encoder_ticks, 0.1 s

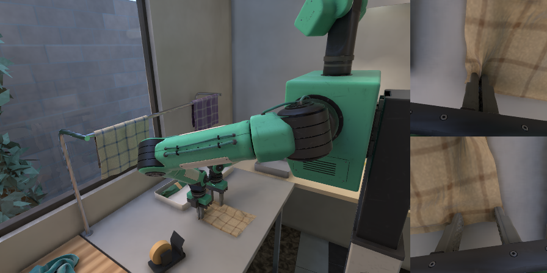R joints 46 20 -78 85 50 -81 -26, 521 -40 15, -1 2 -100, 100 1 -1, 46. L joints 77 21 -124 89 75 -50 -13, 524 90 14, 0 -4 -100, -100 -1 0, 2. Torso joints 793. Base. Camera -40 773 730, 56 -75 -34, -81 -58 -5
2568,2273,1157,3020,2616,1127,1747,46,2923,2284,637,3061,2906,1482,1905,2,793,0,0,2048

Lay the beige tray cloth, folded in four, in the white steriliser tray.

2571,2266,1159,3001,2628,1123,1736,52,2920,2282,635,3057,2906,1482,1903,1,792,0,0,2048
